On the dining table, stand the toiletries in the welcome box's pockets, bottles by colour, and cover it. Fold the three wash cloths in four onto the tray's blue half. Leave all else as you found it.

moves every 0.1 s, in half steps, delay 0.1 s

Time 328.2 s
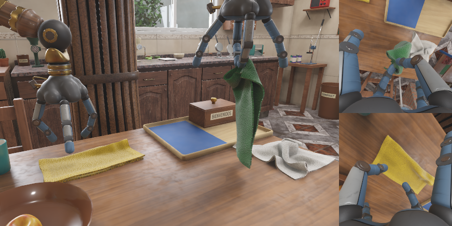C518 R426566414500600500592500540066t500457679i644500659m500543679r354500658e335445412 L550513410499600500505500600005t500514676i616500677m499489675r384500677e581434510

L505498495
hold
L499498504499500498500
hold
hold
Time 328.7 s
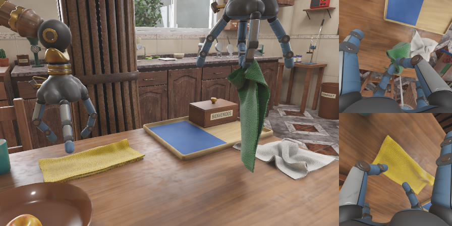C518 R426566414500600500592500540066t500457679i644500659m500543679r354500658e335445412 L551513408500600500506500600005t500514676i616500677m499489675r384500677e581433508

L499498502
hold
hold
hold
hold
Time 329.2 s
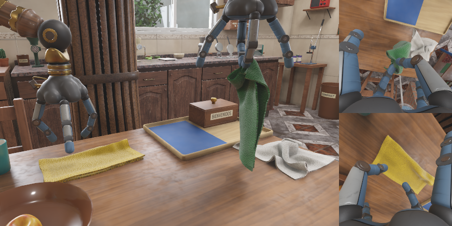C518 R426566413500600500592500540066t500457679i644500659m500543679r354500658e335445412 L551513408500600500506500600005t500514676i616500677m499489675r384500677e581433508

hold
hold
hold
hold
hold
